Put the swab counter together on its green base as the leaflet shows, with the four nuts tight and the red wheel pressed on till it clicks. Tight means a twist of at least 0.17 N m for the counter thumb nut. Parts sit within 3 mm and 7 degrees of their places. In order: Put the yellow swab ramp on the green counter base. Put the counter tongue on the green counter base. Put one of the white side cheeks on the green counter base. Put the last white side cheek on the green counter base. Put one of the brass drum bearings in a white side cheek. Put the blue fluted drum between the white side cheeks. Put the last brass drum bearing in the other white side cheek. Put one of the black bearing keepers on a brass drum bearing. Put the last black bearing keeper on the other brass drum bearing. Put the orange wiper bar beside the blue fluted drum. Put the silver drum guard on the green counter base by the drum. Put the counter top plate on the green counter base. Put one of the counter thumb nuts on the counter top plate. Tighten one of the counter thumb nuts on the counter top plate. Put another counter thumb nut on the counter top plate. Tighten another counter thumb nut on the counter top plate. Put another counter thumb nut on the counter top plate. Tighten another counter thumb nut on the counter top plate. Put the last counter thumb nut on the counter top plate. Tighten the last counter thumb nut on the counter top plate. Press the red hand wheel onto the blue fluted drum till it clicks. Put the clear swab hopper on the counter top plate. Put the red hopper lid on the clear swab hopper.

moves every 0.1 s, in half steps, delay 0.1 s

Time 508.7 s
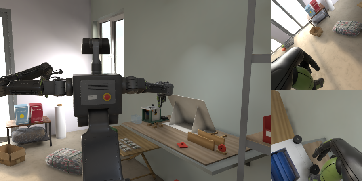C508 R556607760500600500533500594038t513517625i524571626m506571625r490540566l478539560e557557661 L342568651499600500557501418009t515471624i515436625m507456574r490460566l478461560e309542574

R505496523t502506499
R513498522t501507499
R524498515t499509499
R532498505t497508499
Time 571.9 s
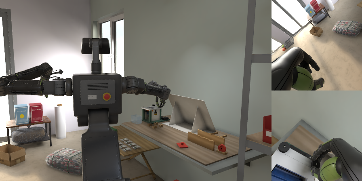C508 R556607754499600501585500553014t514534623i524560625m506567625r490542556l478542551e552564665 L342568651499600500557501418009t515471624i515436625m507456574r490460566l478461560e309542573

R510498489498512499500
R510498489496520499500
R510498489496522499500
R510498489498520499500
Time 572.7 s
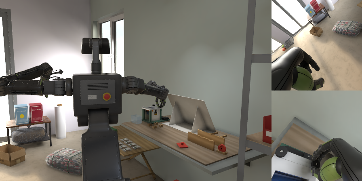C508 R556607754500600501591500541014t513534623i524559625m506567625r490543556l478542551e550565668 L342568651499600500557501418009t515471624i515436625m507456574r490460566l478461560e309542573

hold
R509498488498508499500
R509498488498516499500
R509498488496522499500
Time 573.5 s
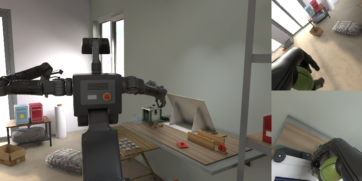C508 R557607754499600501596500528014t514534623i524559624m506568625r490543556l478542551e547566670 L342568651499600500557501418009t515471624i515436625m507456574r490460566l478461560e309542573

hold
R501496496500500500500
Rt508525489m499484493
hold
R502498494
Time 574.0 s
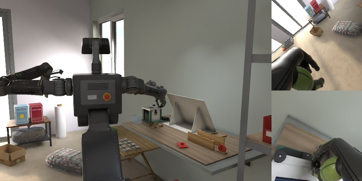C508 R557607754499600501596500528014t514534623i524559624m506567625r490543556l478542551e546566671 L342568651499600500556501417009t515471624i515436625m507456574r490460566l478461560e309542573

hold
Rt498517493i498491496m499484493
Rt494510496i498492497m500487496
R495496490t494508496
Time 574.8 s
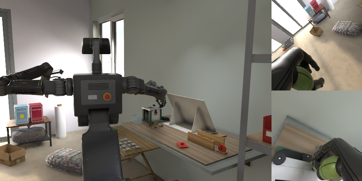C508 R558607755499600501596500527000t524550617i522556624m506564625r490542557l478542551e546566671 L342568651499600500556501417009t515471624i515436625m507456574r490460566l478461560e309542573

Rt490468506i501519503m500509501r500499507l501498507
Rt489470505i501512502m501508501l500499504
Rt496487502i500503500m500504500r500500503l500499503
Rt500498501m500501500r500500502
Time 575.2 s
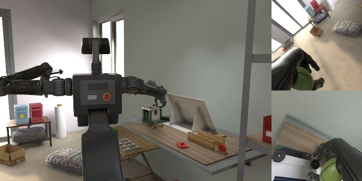C508 R557607753499600501596500527042t514517623i524576627m506573625r490541564l479539558e546566671 L342568651499600501557501418009t515471624i515436625m507456574r490460566l478461560e309542574

Rt501504501i500498499m500499500l500500501
R501486496500502500500
R505468491t501503500
R505460491498502499500
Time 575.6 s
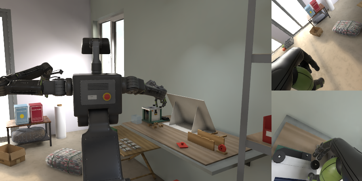C508 R557605754499600501596500526039t515519624i524573626m506573625r490540566l479539560e546566671 L342568651499600500556501417009t515471624i515436625m507456574r490460566l478461560e309542574

R502466494t500501500
R501478498500500500500i500499500
R500490500t500501501i500499499
hold
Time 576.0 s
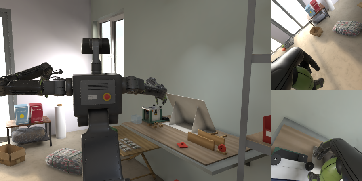C508 R558600753500600500597500526038t515520624i524573626m506573625r490540566l479539560e546563671 L342568651499600500557501418009t515471624i515436625m507456574r490460566l478461560e309542574

hold
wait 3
R501498496
hold
hold
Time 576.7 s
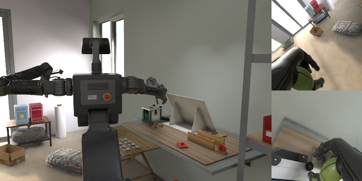C508 R558600753500600500597500526036t515521625i524572625m506573625r490540566l479539560e546563671 L342568651499600500557501418009t515471624i515436625m507456574r490460566l478461560e309542574

hold
R490498511500482500500t500503499m500499499
R479498529500464500500t501509498i500497500m500496499r500500499l500500499
R471498540501450498500t500504499i500499500m500498499r500499500l501500500
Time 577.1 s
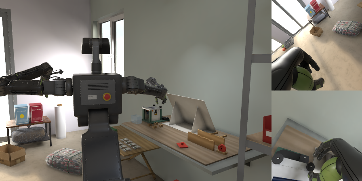C508 R557600755499600500594501534035t515523624i524572625m506572625r490540566l479539560e547563671 L342568651499600500557501418009t515471624i515436625m507456574r490460566l478461560e309542574

R467498545503440499500t501510498i500495499m500495499r500500498l500500498
R463500548502436501500t499496501i500501500m500501501r500500501l500500501
R464500547502438501500t500503500i500498500m500498500r500500499l500500499
R467498544503442499500t499494502i500501501m500502501r500500501l500500501
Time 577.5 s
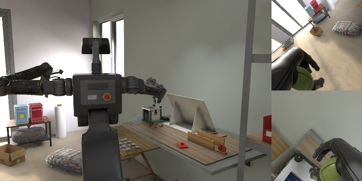C508 R550600765500600499571501571026t516528623i524570625m506569625r490540565l478539559e545564673 L342568651499600500557501418009t515471624i515436625m507456574r490460566l478461560e309542574

R474500537503450499500
R481510523502468501500
R490518509502486501500t500498500
R498522499
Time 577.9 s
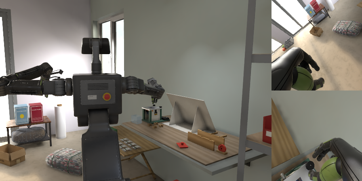C508 R545602772500600500546500589031t515524625i524570626m506570625r490540566l478539559e542564675 L342568651499600500557501418009t515471624i515436625m507456574r490460566l478461560e309542574

R501520496
R501512498
hold
hold
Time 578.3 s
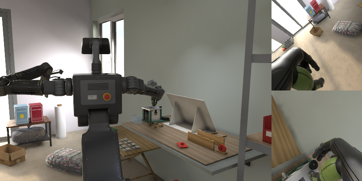C508 R545606772500600500545500589031t515524624i524570626m506570625r490540566l478539559e542566675 L342568651499600500557501418009t515471624i515436625m507456574r490460566l478461560e309542574

hold
R499500497
R499504497500502500500t500506500i500495500m500495500
R499504497
Ri500494500m500495500
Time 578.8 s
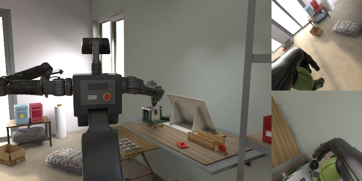C508 R545607772500600500546500589027t515526625i524568626m506568625r490540566l478539559e542566675 L342568651499600500557501418009t515471624i515436625m507456574r490460566l478461560e309542574

Rt500505500i500494500m500495500
Rt500504500i500494500m499500500
Rt500504499i500497499m500498499
Rt501515495i499493497m500492497r500500498l501500498
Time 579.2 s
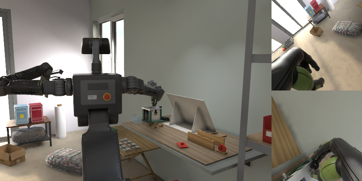C508 R545607772500600500546500589020t515530625i524563626m506566626r490540566l478539559e542566675 L342568651499600500557501418009t515471624i515436625m507456574r490460566l478461560e309542574

Rt502521492i498490496m500489495r500500497
Rt502519493l501501497
Rt502519493i498490497m499488496r500500497
Rr500500497l501500498
Ri498490497l500500498
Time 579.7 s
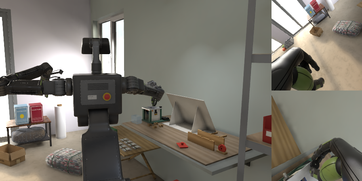C508 R544607772500600500546500589016t515532624i524562625m506565625r490540562l479540556e542566675 L342568651499600500557501418009t515471624i515436625m507456574r490460566l478461560e309542574

Rr500500497l500500498
R501496496500502500500
R503496497500512500500r500501497l500501498
R503496497500522500500e492492510
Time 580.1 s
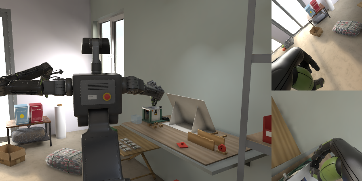C508 R545607772500600500547500588016t515532624i524562625m506564625r490540559l479540554e542566675 L342568651499600500557501418009t515471624i515436625m507456574r490460566l478461560e309542574

R504496495500528500500t502522492i498489496m500488495l500501498
R506496494500528500500t503525491i498487496m500486494r499501498l500501498
R506498494498528499500t504528489i498486495m500485493
R506498494498530499500m499485493
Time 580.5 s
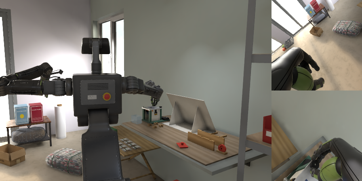C508 R545607772500600500563500578016t514532624i524562625m507564625r490541557l478541552e540565676 L342568651499600500557501418009t515471624i515436625m507456574r490460566l478461560e309542574

R506498494498530499500r500502499
R509498493498528499500
R509498493500518500500
Rt507527489i496486495
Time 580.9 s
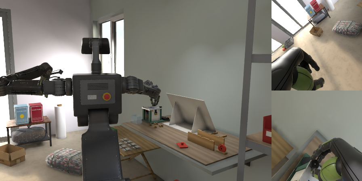C508 R545607772500600500577500564015t512532624i526561625m506564625r490543556l478542551e536565680 L342568651499600500557501418009t515471624i515436625m507456574r490460566l478461560e309542573

hold
R509496493499502497500
hold
Rt508527489i496485494
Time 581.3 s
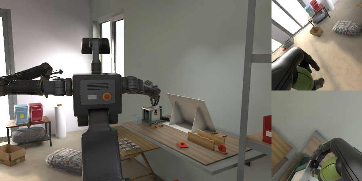C508 R545607772500600500578500563015t513532624i525562625m506563625r490543556l478542551e535565680 L342568651499600500557501418009t515471624i515436625m507456574r490460566l478461560e309542573

R507498492498504499500
R509498493498512499500
R506498494500522500500
R506498494500526500500
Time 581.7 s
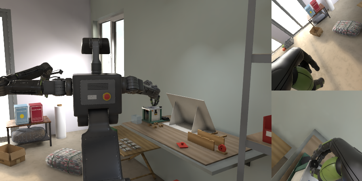C508 R545607772500600500581500559015t515532624i525562625m506563625r490543556l478542551e535565680 L342568651499600500557501418009t515471624i515436625m507456574r490460566l478461560e309542573

R506498494498526499500
R508498495498528499500
R507498492498526499500
R507498492498518499500
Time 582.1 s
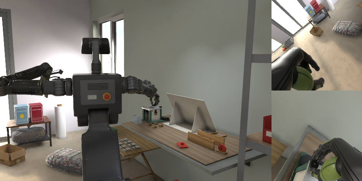C508 R545607772500600500590500543015t514532624i525562625m506563625r490543556l478542551e529564684 L342568651499600500557501418009t515471624i515436625m507456574r490460566l478461560e309542573

hold
Rt509528488i496484494m499487494
hold
hold
hold
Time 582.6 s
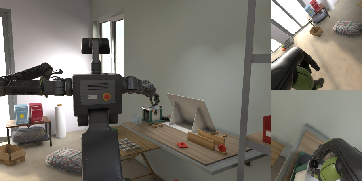C508 R545607772500600500592500539015t514532624i525562625m505562624r490543556l478542551e527563685 L342568651499600500557501418009t515471624i515436625m507456574r490460566l478461560e309542573

R508498495501510498500
R508498495500516500500
R508498495498520499500
R506498496498520499500
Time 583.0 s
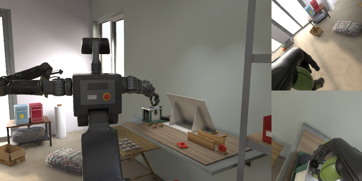C508 R545607772500600500594500533015t513532624i525562625m505562624r490543556l478542551e525563686 L342568651499600500557501418009t515471624i515436625m507456574r490460566l478461560e309542573

Rt510528488i495483493m501489495
R506498494500506500500
hold
hold
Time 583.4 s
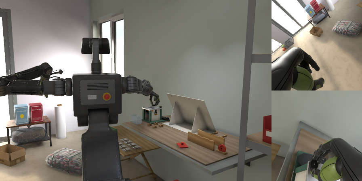C508 R546607772500600500597500526016t514531624i523562625m507561624r490543556l478542551e521561688 L342568651499600500556501417009t515471624i515436625m507456574r490460566l478461560e309542574

Rt507523492i499487496m499494498
Rt502508498i500495499m500499500
Rt499499500i500501500m500502500
Rt499497500i499503500m500504500
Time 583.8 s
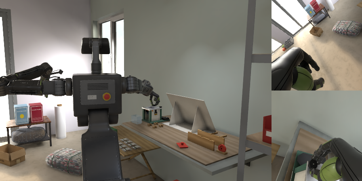C508 R546607772500600500597500526017t514530624i524563626m506560624r490543556l478542551e521561688 L342568651499600500556501417009t515471624i515436625m507456574r490460566l478461560e309542574

Rt500496500i499505500m500506500
Rt501493500i500508500m500508501r500498504l500500503
R501498498i501505500r500499504l500499503
Rt501497500m500504501r500498507l501498506
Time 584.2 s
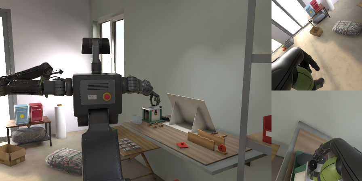C508 R546607772500600500597500525030t514524624i523570626m507567624r490542558l478541552e521561688 L342568651499600500556501417009t515471624i515436625m507456574r490460566l478461560e309542574

R499496497500498500500t501500500r500500504l500499503
R499496497500488500500r500500504l500500503
R501496498500474500500t500501500m500501500r500500502l500500502
R501496498500460500500r500500502
